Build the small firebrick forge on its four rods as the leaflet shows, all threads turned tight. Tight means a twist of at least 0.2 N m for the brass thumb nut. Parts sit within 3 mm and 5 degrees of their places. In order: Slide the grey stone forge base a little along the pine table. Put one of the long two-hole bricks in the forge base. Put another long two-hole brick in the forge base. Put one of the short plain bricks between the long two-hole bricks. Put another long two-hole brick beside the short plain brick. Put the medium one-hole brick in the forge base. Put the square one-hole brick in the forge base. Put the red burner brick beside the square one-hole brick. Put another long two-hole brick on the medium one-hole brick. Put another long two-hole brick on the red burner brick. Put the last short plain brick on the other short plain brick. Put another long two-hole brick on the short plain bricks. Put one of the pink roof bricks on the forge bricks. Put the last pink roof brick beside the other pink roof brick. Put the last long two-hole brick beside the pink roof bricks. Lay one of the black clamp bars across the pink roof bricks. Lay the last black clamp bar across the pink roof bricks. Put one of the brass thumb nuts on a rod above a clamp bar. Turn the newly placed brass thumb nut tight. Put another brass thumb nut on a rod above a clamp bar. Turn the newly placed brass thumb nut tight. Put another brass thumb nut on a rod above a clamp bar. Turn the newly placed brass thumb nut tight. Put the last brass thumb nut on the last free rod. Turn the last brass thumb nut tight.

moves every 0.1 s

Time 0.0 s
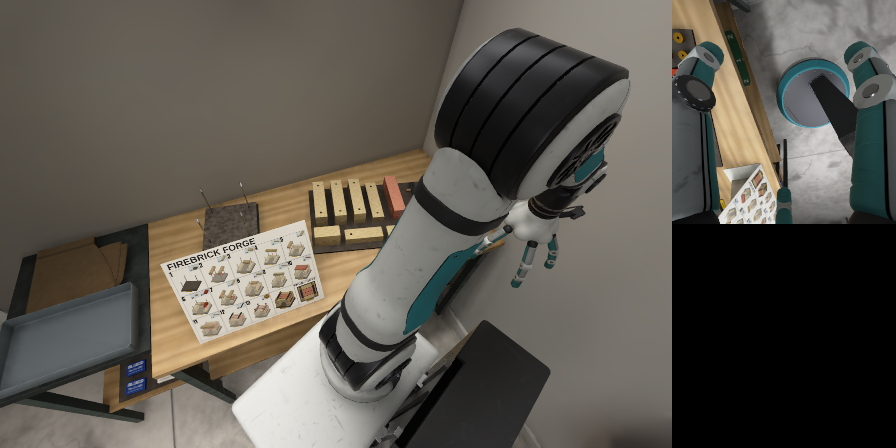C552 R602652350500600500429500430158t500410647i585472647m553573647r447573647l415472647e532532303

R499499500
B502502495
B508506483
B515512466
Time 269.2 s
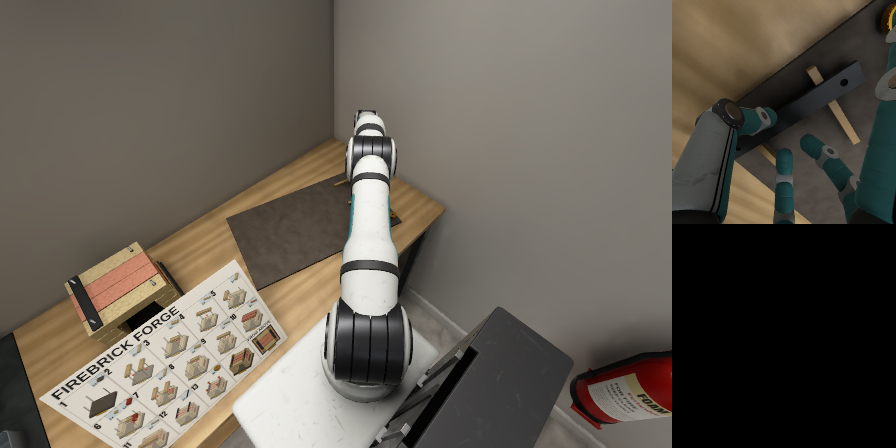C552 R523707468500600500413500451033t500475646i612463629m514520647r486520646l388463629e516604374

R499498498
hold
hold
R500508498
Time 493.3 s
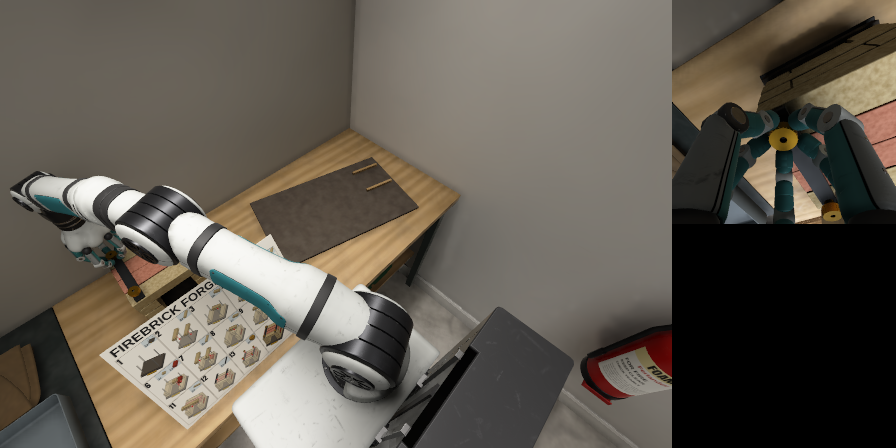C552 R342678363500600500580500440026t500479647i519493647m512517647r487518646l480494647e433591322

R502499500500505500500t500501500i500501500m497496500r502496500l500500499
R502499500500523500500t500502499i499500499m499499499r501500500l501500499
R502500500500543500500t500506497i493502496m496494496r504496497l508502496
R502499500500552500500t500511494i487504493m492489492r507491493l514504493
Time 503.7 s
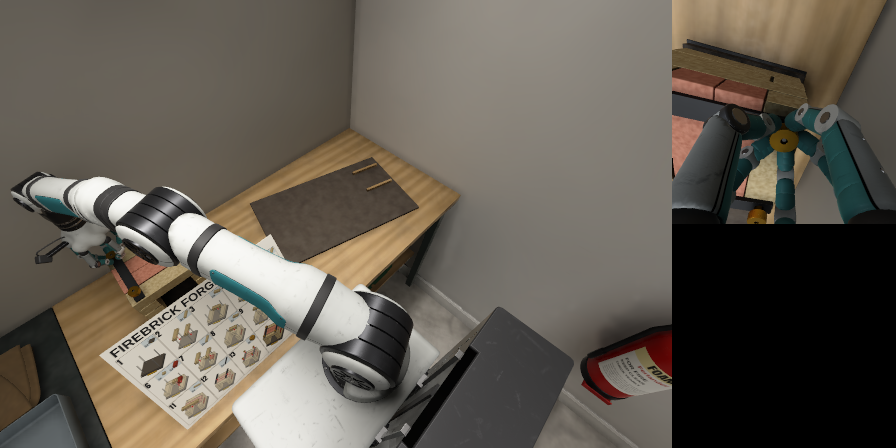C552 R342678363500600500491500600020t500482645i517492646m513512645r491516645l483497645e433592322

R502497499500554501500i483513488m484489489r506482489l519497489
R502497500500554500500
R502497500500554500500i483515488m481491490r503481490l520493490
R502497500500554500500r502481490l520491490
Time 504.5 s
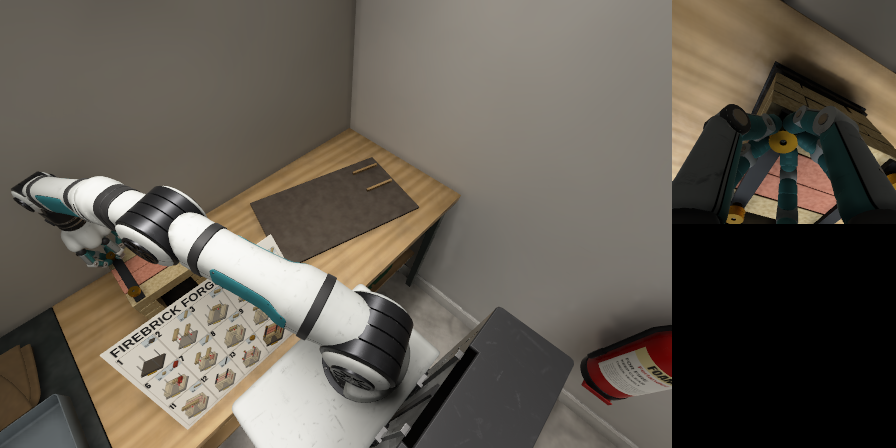C552 R342678363500600500596500529019t500483645i515493645m515509644r494517645l482493646e434591322

hold
Rt501509495i489511492m481497492r501481491l517501491
Rt500503498i496505497m494498497r501493497l507499497
Rt500499500i501500500m501500500r500501500l500499500
Rm500501500r499500500l500499500
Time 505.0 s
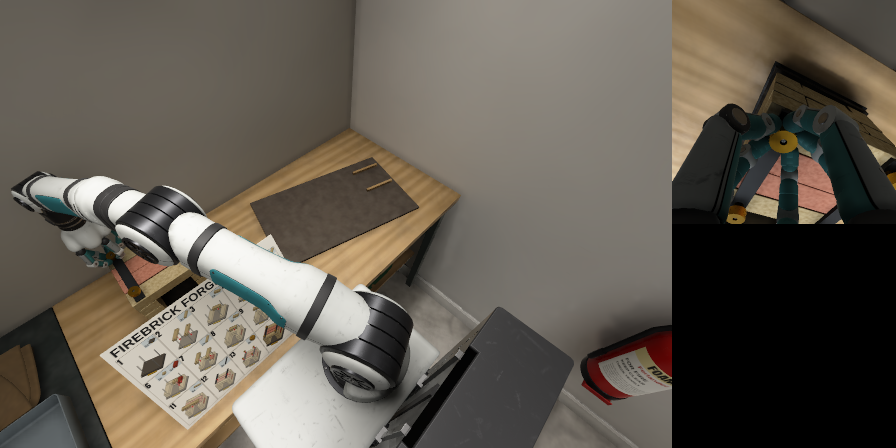C552 R342678363500600500596500528022t500482645i515491645m517508645r495519645l482494646e433591322

R503498499t500499500i501501500m499502500r498500500l499499500
Rm499502500r498500500
Rt500498500i502500500m499503500r498501500l497499500
Rt500495500i506500500m501507500r495503500l495498500
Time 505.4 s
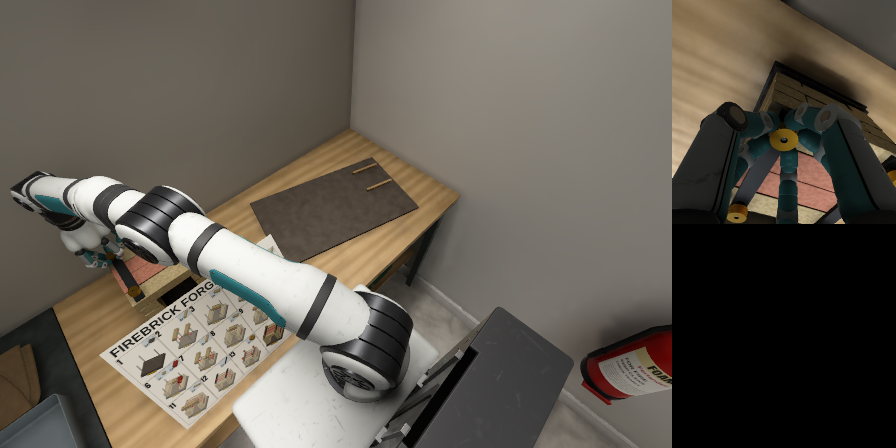C552 R342678363500600500596500528026t500479646i518491646m518511645r492520645l480493646e433591322

Rt500494500i508501500m501509501r494503501l495499500
Rm499510501r494501501
Rt500498501i504500501m498506501
Rt500499501r497500501
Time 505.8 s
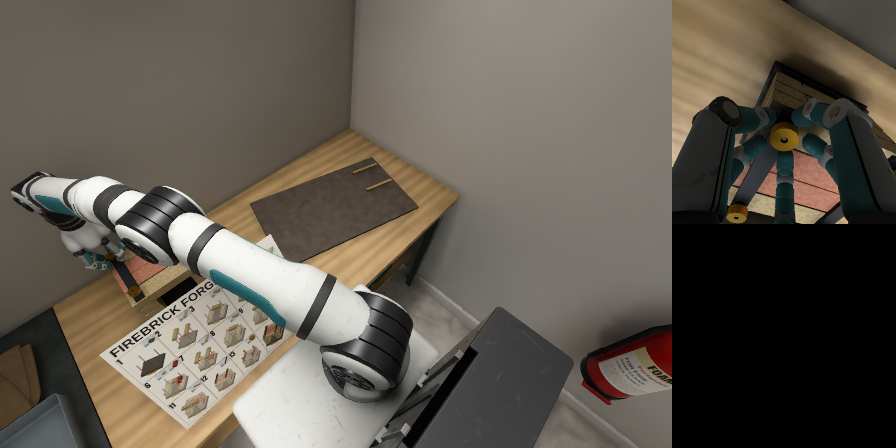C552 R342678363500600500596500528036t500474646i525491646m516521646r486521646l475492646e433591322

hold
hold
R502486500t500498500i501500500m500502500r499502500l498499500
R503472499t500495500i505499500m503505501r497504500l495498501
R506462498t500492500i508498500m505507501r495507500l491497501
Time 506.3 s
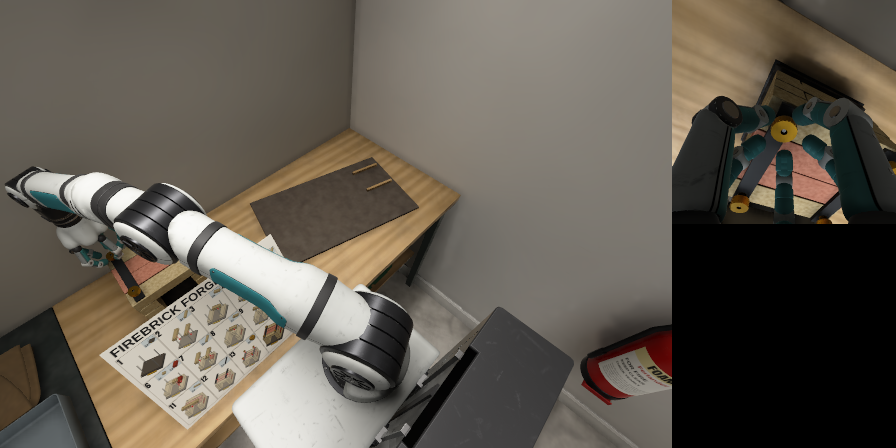C552 R342673363500600500596500528040t500472647i527491646m517523646r484523647l474491646e434588322

R510460496t500490500i510497500m506509500r493509500l490497500
R515460493t500489500i511496500m507509500r493509500l489497500
R519463491t500491500i509497500m505507500r494507500l491497500
R519469492l494498500
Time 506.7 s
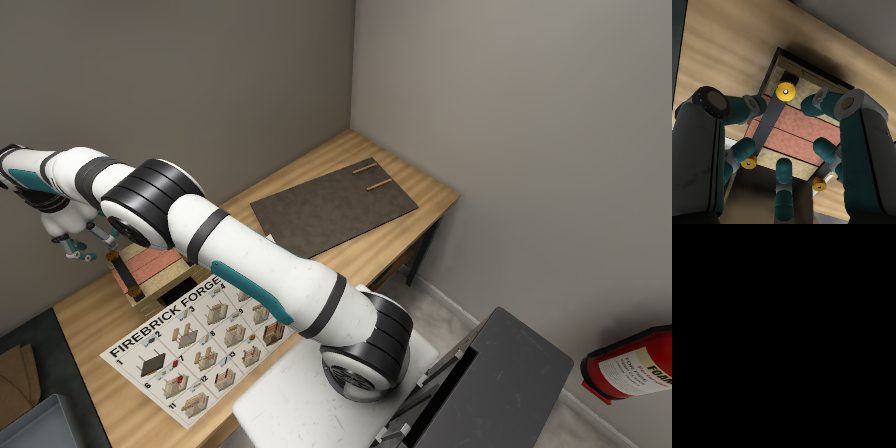C552 R347657360500600500596500528065t500459647i538488647m524532647r477532647l462488647e439574319

R515476494
R509486497m501501500
Rr500501500
hold
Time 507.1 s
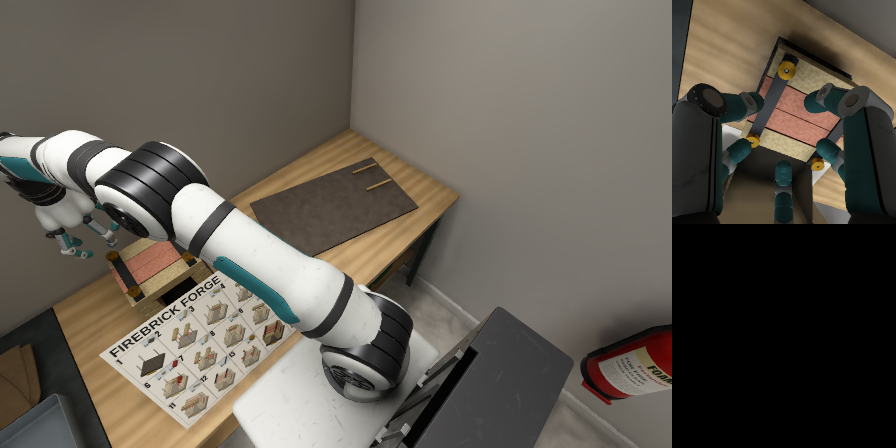C552 R351651359500600500596500528070t500457647i541487647m525534647r475534647l459487647e443567318

hold
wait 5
R502499499
hold
hold
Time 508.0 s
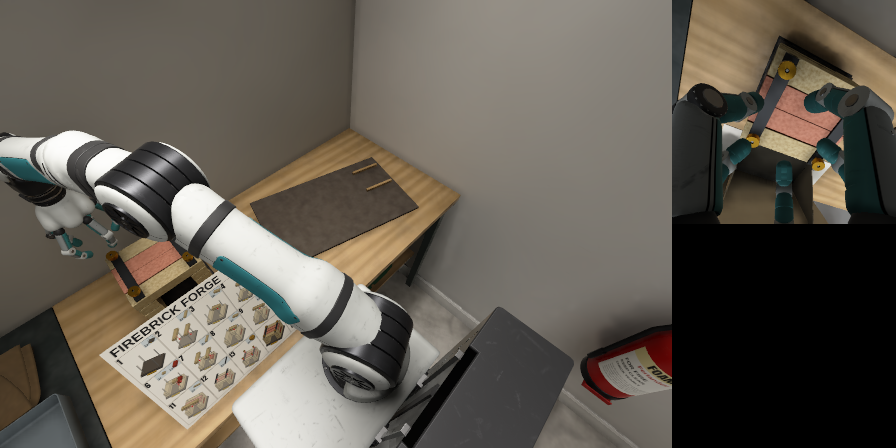C552 R351651358500600500596500528070t500457647i541487647m525535647r475535647l459487647e443567317

hold
hold
hold
hold
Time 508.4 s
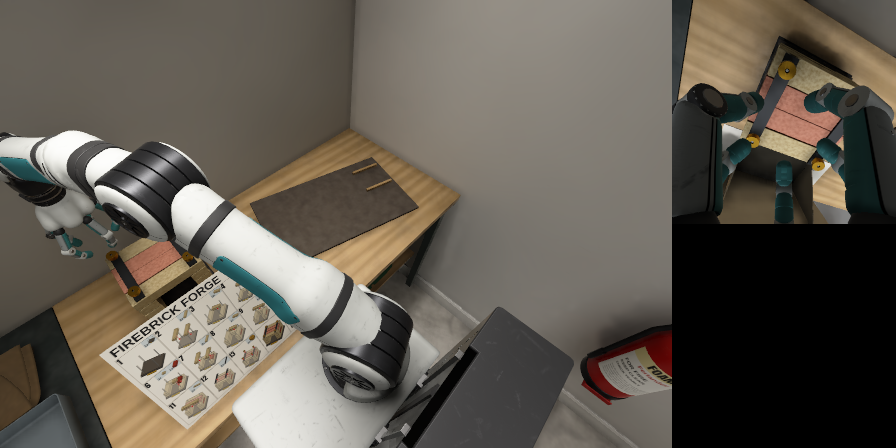C552 R351651358500600500596500528070t500457647i541487647m525535647r475535647l459487647e443567317

done
